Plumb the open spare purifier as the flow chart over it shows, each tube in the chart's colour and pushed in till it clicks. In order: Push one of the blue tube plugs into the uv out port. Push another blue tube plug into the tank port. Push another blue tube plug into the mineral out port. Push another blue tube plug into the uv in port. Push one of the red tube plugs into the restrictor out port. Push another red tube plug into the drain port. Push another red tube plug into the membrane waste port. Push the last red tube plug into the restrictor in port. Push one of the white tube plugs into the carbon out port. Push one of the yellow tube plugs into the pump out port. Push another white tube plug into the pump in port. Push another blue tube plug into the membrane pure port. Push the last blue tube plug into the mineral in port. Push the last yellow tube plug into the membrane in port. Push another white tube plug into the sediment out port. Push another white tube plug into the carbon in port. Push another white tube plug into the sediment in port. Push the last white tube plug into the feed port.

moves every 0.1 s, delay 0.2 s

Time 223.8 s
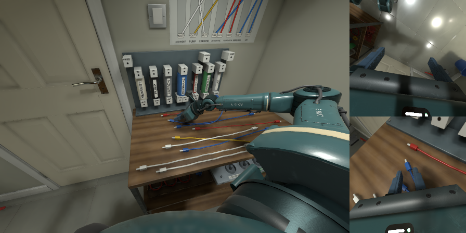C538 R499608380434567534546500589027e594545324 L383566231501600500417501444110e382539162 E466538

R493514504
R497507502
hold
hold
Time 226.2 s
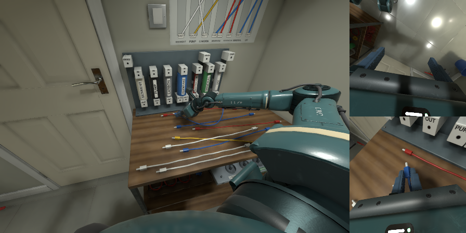C538 R504601384436567538551500586015e596544322 L383566231501600500417501444110e382539161 E466538

R542464504500510500500
R542465505500510500500
R543466506500510501500
R544466506500511501500
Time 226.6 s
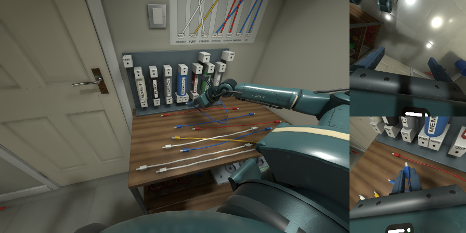C538 R523584386443566549565500576015e609543307 L383566231501600500417501444110e382539162 E466538

R545466506501511500500e511505478
R544468506500510500500e508507483
R545468506500510500500
R545467507500510500500
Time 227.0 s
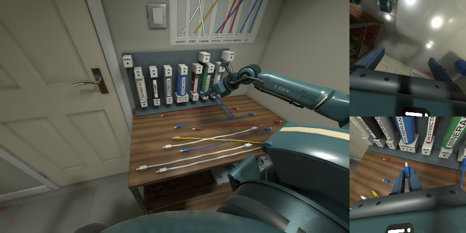C538 R540571388450565557575500566015e613544300 L383566231501600500417501444110e382539162 E466538

R544467507500510500500
R544467509500511500500
R544468510501511500500
R543468512501510500500
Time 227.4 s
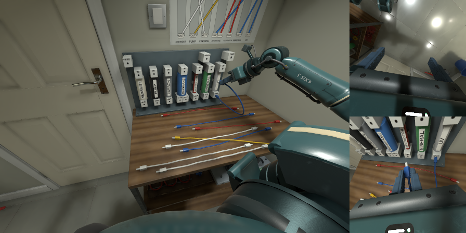C538 R560557392459565563584500554015e616546295 L383566231501600500417501444110e382539162 E466538

R543468515501510500500e495499511
R541470521500511500500e492497519
R535473528500511500500
R518484538500510500500
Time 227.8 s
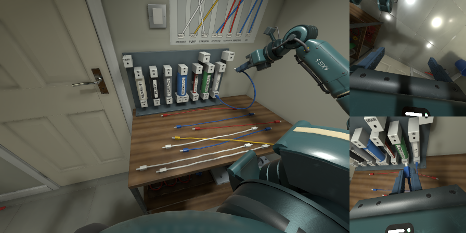C538 R578543398469564570591500541015e615545296 L383566231501600500417501444110e382539162 E466538

R501496546501510500500
R492502545501507499500
R491503539501504499500
R492502529
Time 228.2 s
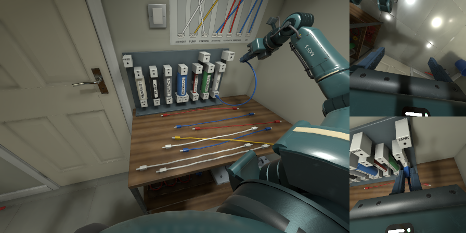C538 R584537414478564573596501528015e608541309 L383566231501600500417501444110e382539161 E466538

R494502520
R497501510500500500500
hold
hold
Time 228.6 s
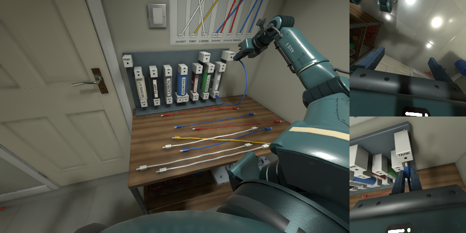C538 R582538425480564574597500525015e601538318 L383566231501600500417501444110e382539162 E466538

hold
R499500503
R498500506499500499500
R498499508
R498499508
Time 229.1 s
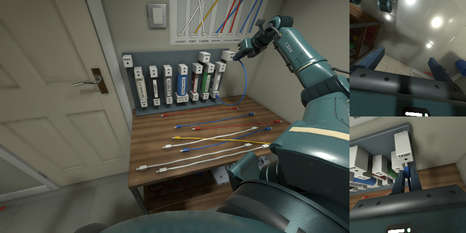C538 R581538426480564574597500525015e599537320 L383566231501600500417501444110e382539162 E466538

R498500508
R498501509
R498500506501500500500
R498500505
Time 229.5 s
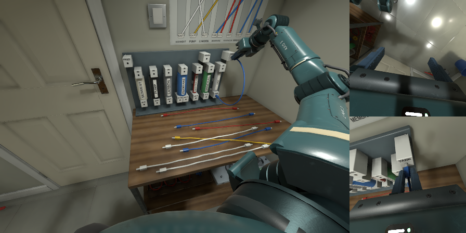C538 R581537429481565573597500525015e596536322 L383566231501600500417501444110e382539162 E466538

hold
hold
R497500507
R496501511502500501500
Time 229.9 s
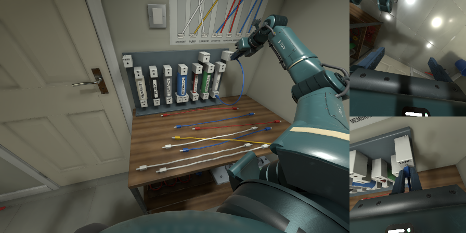C538 R580537430481565573597500525015e595536323 L383566231501600500417501444110e382539162 E466538

R496501512
R496501514
R496501514
R496501514
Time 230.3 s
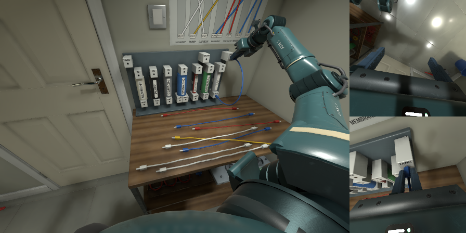C538 R580538432480565573597500526015e594535325 L383566231501600501417501444110e382539162 E466538

R496500514502501500500
hold
R496500513502500500500
R496500514502500500500
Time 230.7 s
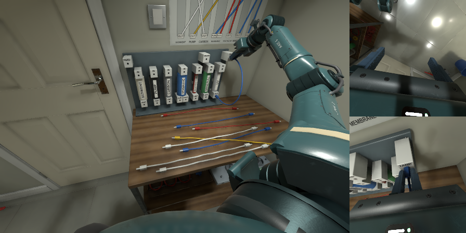C538 R580537433481567572597500525016e592535326 L383566231501600501417501444110e382539162 E466538

R496499514502500500500
R495499514502501500500
R495499515
R496499514
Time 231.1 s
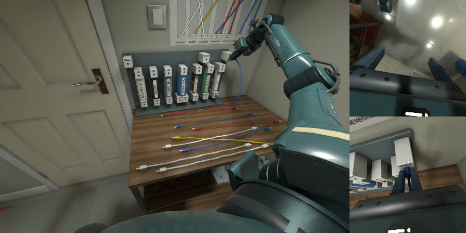C538 R580537433481568571597500526015e590534327 L383566231501600501417501444110e382539163 E466538

R498500506505500501500
R500500499506500501500
R500500497505500501500
hold
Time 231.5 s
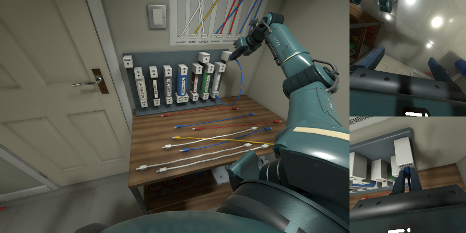C538 R580538432481568571597500525015e591534327 L383566231501600501417501444110e382539162 E466538

R499499498501500500500
hold
hold
R499499499500500500515
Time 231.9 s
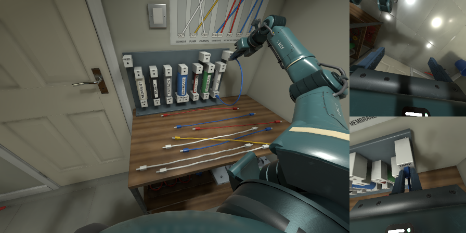C538 R580538431481565574597500525015e594536324 L383566231501600500417501444110e382539161 E466538

R500498498
R502493491
R505489483
R508488472500502500500
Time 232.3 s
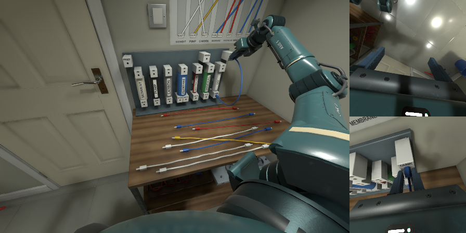C538 R580537431481565574597500525026e594535324 L383566231501600500417501444110e382539162 E466538

R510489462500505500500
R513495455500510500500
R516503452499514500500
R519516454499516500500
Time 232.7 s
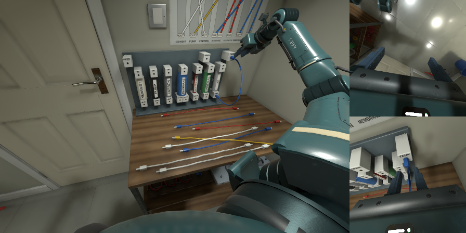C538 R583533420484565575598499522030e602538317 L383566231501600500417501444110e382539161 E466538

R521527458499517501500e523517461 Le500500499
R522535463498517501500
R522539467498516500500
R522541469499516500500
